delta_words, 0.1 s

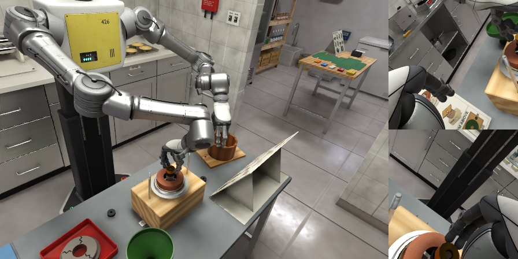R -23 649 696, 0 100 0, -74 0 67, 35, tips 14 25 134, 26 77 136, 7 77 135, -11 43 71. L 154 601 857, 0 100 0, -20 0 98, 104, tips 9 10 133, 26 -113 135, 7 -113 135, -11 -43 72. Base. Camera 865, 6 56 83, 100 -10 0

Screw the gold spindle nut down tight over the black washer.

R left 2 close 1t501501500m500500500r500500500 L right 0 tipaway 0t500501500i500500500m500500500r500500500 B500500500
